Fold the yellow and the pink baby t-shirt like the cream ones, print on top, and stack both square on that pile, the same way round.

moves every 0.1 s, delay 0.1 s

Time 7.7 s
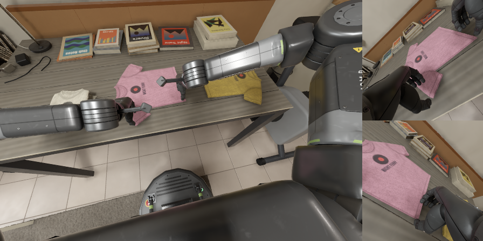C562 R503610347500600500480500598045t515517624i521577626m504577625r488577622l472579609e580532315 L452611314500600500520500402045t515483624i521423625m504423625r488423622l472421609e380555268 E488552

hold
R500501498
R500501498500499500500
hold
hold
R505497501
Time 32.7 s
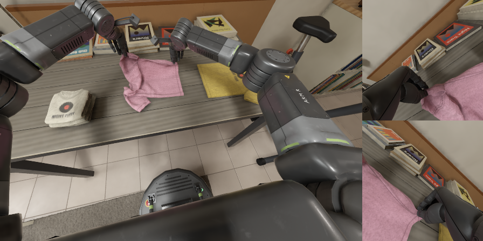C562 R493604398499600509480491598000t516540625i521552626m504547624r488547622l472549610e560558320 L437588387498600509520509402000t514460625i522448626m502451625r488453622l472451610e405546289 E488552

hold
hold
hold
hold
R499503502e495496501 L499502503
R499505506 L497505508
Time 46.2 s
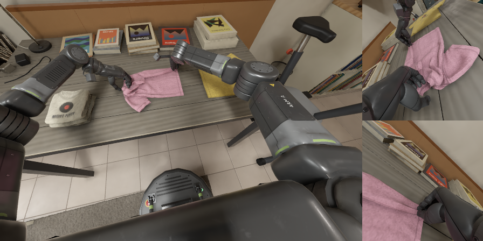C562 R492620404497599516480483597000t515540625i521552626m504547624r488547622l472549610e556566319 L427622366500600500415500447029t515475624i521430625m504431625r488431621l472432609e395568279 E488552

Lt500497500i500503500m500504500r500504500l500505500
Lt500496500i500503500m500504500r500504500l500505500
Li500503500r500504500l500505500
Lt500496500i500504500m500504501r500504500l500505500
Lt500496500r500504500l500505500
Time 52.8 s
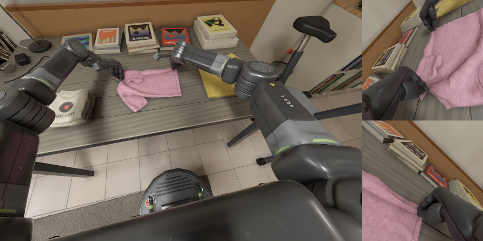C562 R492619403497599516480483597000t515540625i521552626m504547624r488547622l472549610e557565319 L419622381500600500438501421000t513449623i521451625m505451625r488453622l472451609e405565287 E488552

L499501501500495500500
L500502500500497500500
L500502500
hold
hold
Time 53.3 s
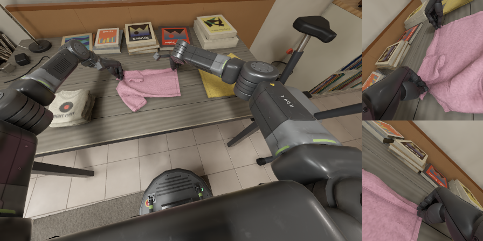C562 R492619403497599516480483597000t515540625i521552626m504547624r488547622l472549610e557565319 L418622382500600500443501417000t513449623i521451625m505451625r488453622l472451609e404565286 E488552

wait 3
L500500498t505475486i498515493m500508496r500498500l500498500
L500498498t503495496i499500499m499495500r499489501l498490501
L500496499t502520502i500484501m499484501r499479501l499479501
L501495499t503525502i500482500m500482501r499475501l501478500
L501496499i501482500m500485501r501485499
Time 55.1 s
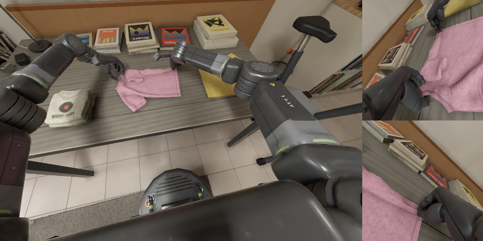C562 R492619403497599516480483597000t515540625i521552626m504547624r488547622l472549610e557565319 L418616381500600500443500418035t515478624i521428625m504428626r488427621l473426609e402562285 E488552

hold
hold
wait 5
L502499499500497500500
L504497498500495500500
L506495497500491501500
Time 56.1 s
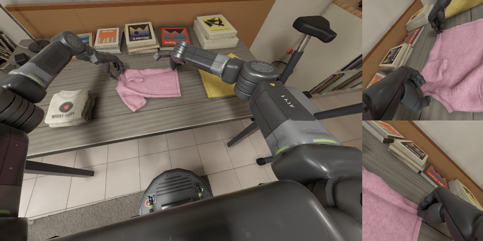C562 R492619403497599516480483597000t515540625i521552626m504547624r488547622l472549610e557565319 L419614381501600500445500416035t515478624i521428625m504428626r488427621l473426609e400561285 E488552

L508494496500489500500
L509493496500487500500
L510494496500485500500
L511495496500484500500
L510496495500484500500e496486498
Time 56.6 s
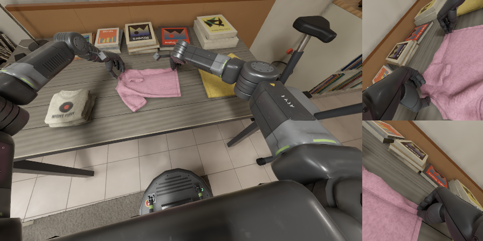C562 R492619403497599516480483597000t515540625i521552626m504547624r488547622l472549610e557565319 L423611380500600500464500407035t515478624i521428625m504428626r488427621l473426609e395557282 E488552

L510498496500484500500e499486500
L510499496500484500500
L510501496500484500500
L509500496500484500500
L509501496500484500500
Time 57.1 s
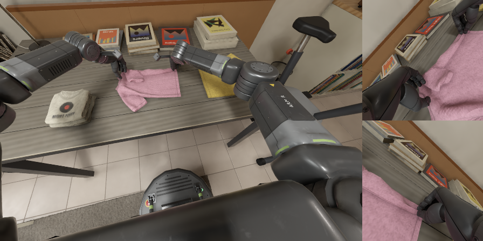C562 R492620403497599516480483597000t515540625i521552626m504547624r488547622l472549610e557566319 L427611378500600500491500400035t515478624i521428625m504428626r488427621l473426609e395552282 E488552

L509502496500485500500
L509502497500486500500
L508503497500487500500
L506503497500490500500
L504502497500493500500
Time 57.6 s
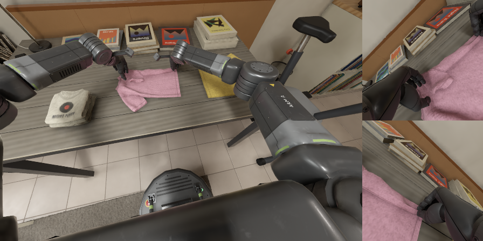C562 R492620403497599516480483597000t515540625i521552626m504547624r488547622l472549610e556566319 L431612377500600500515500401035t515478624i521428625m504428626r488427621l473426609e397552284 E488552

L502501498500496500500
L502501499
hold
hold
hold
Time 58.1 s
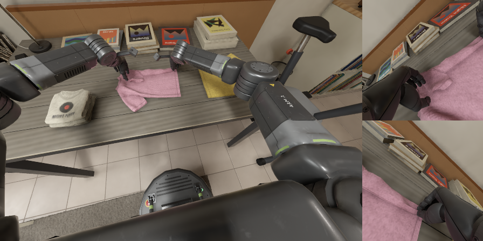C562 R492620403497599516480483597000t515540625i521552626m504547624r488547622l472549610e556566319 L432612377500600500520500402035t515478624i521428625m504428626r488427621l473426609e398552284 E488552

L502501500
L504502501
L507504503
L508505505
L509507505e511500507
L508508505e511500507
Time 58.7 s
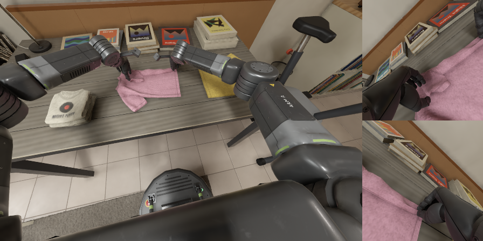C562 R492620403497599516480483597000t515540625i521552626m504547624r488547622l472549610e556566319 L435614379500600500520500402035t515478624i521428625m504428626r488427621l473426609e400553286 E488552

L506509503
L505510502
L503511501
L503511501
L501510500
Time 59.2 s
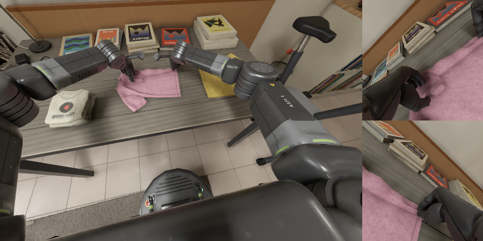C562 R492620403497599516480483597000t515540625i521552626m504547624r488547622l472549610e556566319 L437619380500600500520500402035t515478624i521428625m504428626r488427621l473426609e404555288 E488552

L500507500
L500504499
hold
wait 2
Lt500495500i500505500m500506500r500505500l500504500
hold
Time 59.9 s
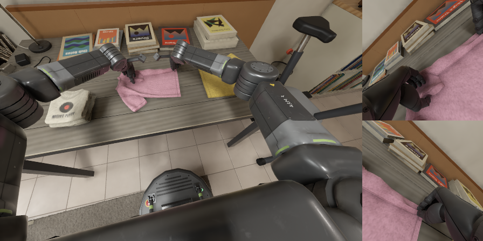C562 R492620403497599516480483597000t515540625i521552626m504547624r488547622l472549610e556566319 L437621381500600500520500402035t515478624i521428625m504428626r488428621l473426609e405556288 E488552

Lt500495500i500505500m500506500l500505500
Lt500495500i500505500m500506499r500504500l500505500
Lt500496500i500505500m500506500r500504500l500505500
Lt500496500i500505500m500506500r500504500l500505500
Lt500496500i500506500m500505500r500504500l500505500
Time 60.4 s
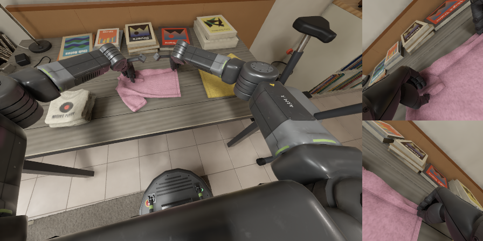C562 R492620403497599516480483597000t515540625i521552626m504547624r488547622l472549610e556566319 L437621381500600500520500402018t515470624i521437626m504438626r488435621l473434609e405556288 E488552

Lt500496500i500506500m500506500r500504500l500505500
Lt500495500i500506500m500506500r500504500l500505500
Lt500495500i500506500m500506500r500504500l500505500
Lt500495500i500506500m500506500r500504500l500505500
Lt500495500i500507499m500506499r500505500l500506500
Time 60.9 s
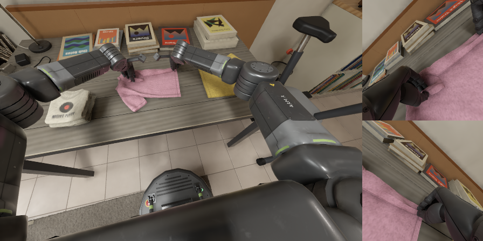C562 R492620403497599516480483597000t515540625i521552626m504547624r488547622l472549610e556566319 L437621381500600500520500402003t515464625i521445626m504447626r488441621l472442609e405556288 E488552

Lt500494499i500507498m500506499r500505500l500506500
Lt500493499r500505500l500506500
Lt500489497i499506498m500503498r500507500l500505500
Lt502475490i498513495m500507496r500507500
Lt504463482i497520491m501511494
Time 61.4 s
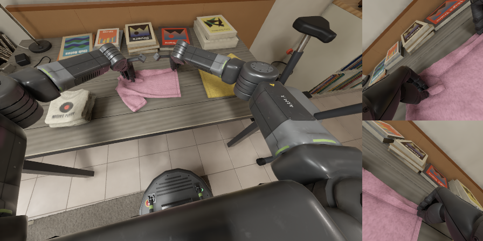C562 R492620403497599516480483597000t515540625i521552626m504547624r488547622l472549610e556566319 L437621381500600500520500402000t515463626i521448626m504450626r488450622l472450610e405556288 E488552

Lt505461479i498522489m501512493r500502500
hold
hold
hold
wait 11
L501498498501500500500
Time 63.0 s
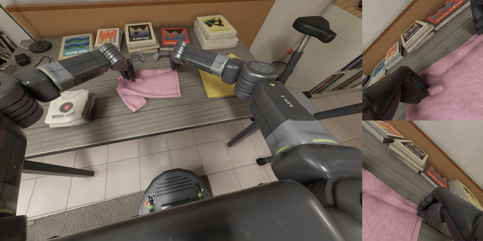C562 R492620403497599516480483597000t515540625i521552626m504547624r488547622l472549610e556566319 L437621381500600500520500402000t516461625i521448626m507449626r488453622l472451610e405556288 E488552

L501495496502500500500
L501491494503500500500
L501490492503500501500
L502493489504500501500
L503497487504500501500
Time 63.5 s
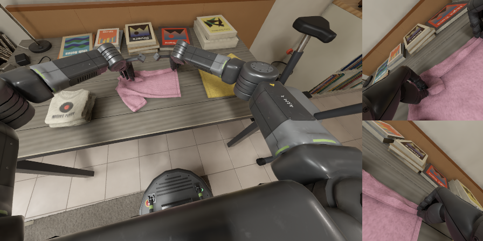C562 R492619403497599516480483597000t515540625i521552626m504547624r488547622l472549610e556565319 L438617378499600505520505402000t516461625i521448626m508449626r488453622l472451610e401554286 E488552

L503500485503500501500
L503500484502500501500e490495493
L502502485e492495494
L501504487501500500500e494498496
L501506491
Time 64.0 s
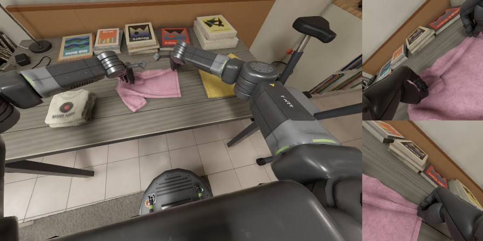C562 R491620404497599516480483597000t516540625i521552626m504547624r488547622l472549610e556566319 L439617371498600509520509402000t516461625i521448626m508449626r488453622l472451610e396554283 E488552

L501506493
L501504496
hold
hold
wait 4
R501499497
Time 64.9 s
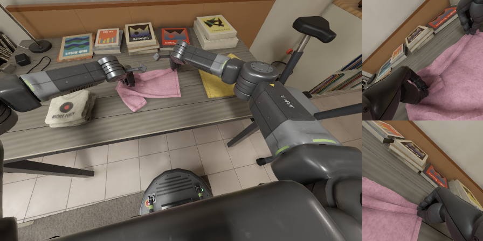C562 R491620403497599516480483597000t516540625i521552626m504547624r488547622l472549610e556566319 L439619370498600509520509402000t516461625i521448626m508449626r488453622l472451610e395554282 E488552

R501498496
R502497493
R502497492
R503498490
R502499489
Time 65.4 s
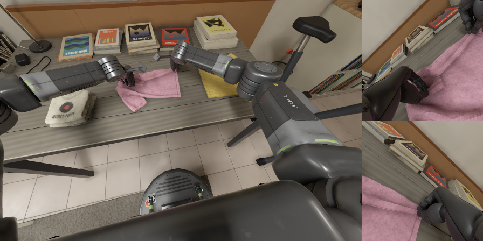C562 R492618401497599517480483597000t516540625i521552626m504547624r488547622l472549610e560565319 L439619370498600509520509402000t516461625i521448626m508449626r488453622l472451610e395554282 E488552

R502502489499500500500
R500503491498500500500e503496501
R500504493498500500500e500495501
R501503495498500499500e500497500
R501502496e499498500
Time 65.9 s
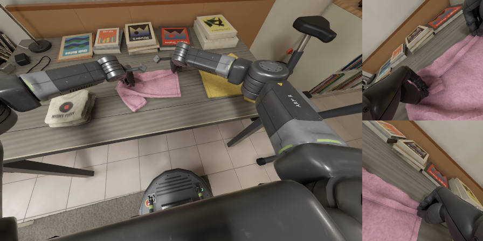C562 R492619397497599514480486597000t515540625i521552626m504547624r488547622l472549610e562565319 L439619370498600509520509402000t516461625i521448626m508449626r488453622l472451610e395554282 E488552

hold
hold
hold
R500500498t504537480i497476488 Lt504463481i498522490
Rt503524488i499487494m501502499r499508501l498506501 L500500498t502475488i499512495m497504496r499493501l499494501
R501500497t500498498i500507500m500512501r499519501l498516501 Lt500502498i500491500m498489500r499479502l498483501
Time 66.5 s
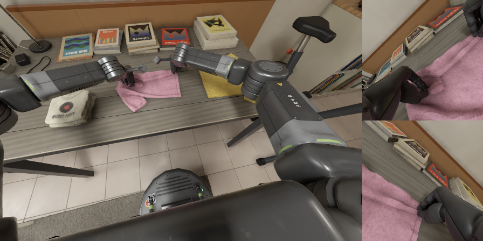C562 R492620396498599513480486597000t516541625i522553626m504548624r487548622l472550610e562565319 L439619370498600509520509402000t516462625i521448626m507449626r487452622l472450610e395554282 E488552

R501500496t499478500i499522499m500523502r499526500l500527500 L501500497t499521500i500479500m498480500r499470501l499475500
R501501496t500472501i499521499m500527501r500519500 Lt500525500i499476499m499475500r500480500l501477499
R501501496t500477501i499518499m500519501r501508499l502513499 L501501497i500481499m499484499r501492498l502486499
R501500496t500491500m500508500r501506499l502506499 L500500497t500507499i500492499m499492499r501496498l502493499
R501499496t500499500i500502500 L500500497t500501500
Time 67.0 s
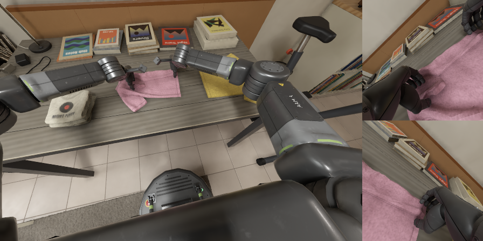C562 R493620395498599514480486597046t515516624i521577625m504577625r487573622l472578610e564565318 L439619369498600509520509402046t515484624i521423625m504423625r487425622l472422610e394554281 E488552

R501498497 L500498498i500501500
R501498497r500502500 L500498498
R500496497 L501496498t500499500
R500495497 L501495497
R500492498 L501492498
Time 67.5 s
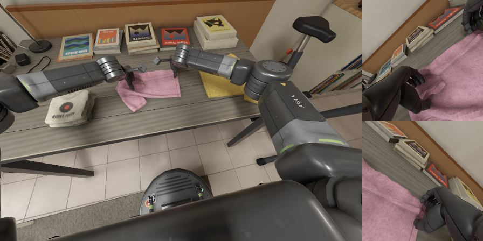C562 R493618393498599514480486597045t515517625i521577625m504577625r487577622l473579609e565564318 L439617368498600509520509402046t515483624i521423625m504423625r487422621l473421609e394554281 E488552

R501490499 L500490499
R501487500 L500487500
R501487499 L500486499
R500491499 L500491499
hold
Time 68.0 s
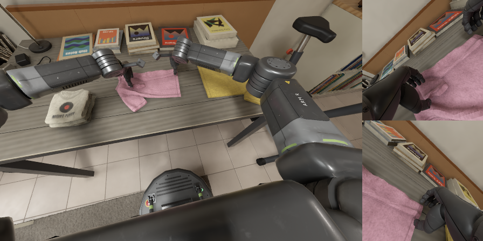C562 R493612393498599514480486597045t515517625i521577625m504577625r487577622l473579609e565562319 L439611368498600509520509402045t515483624i521424625m504423625r487422621l473421609e393551281 E488552

L501500499
hold
L501500499
hold
R500500498
R501498494499500500500 L501499496
R502495490 L501497492499500500500
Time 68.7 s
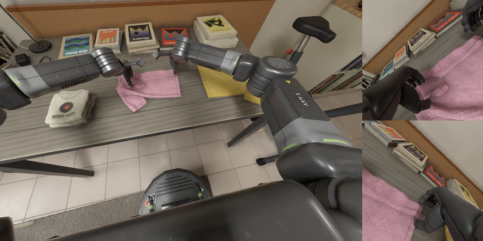C562 R493612393498599513480486597045t515517625i521577625m504577625r487577622l473579609e565561319 L439611368498600509520509402045t515483624i521424625m504423625r487422621l473421609e393551281 E488552

R503492484498500500500 L502494488498500500500e496490497
R503491478497500500500 L502492484498500500500
R504491473497500499500e512490499 L503492480498500499500
R503492471497500499500 L504493478497500499500
R503494470496500499500 L505496477
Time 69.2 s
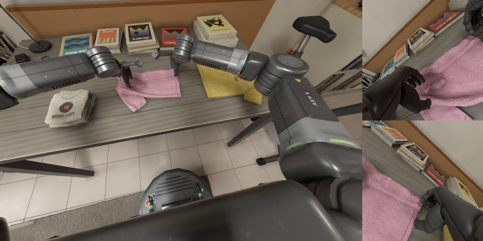C562 R494607382499600509480491598045t515517625i521577625m504577625r487577622l473579609e572558318 L440607360499600505520505402045t515483624i521424625m504423625r487422621l473421609e389548278 E488552

R503498469496500499500 L505499475498500500500
R504500469497500499500 L505501474498500500500
R503502469497500499500 L506502474498500500500
R503502469497500500500e509497498 L507503473498500499500e494496494
R502503469497499500500e508496498 L507504472498500499500
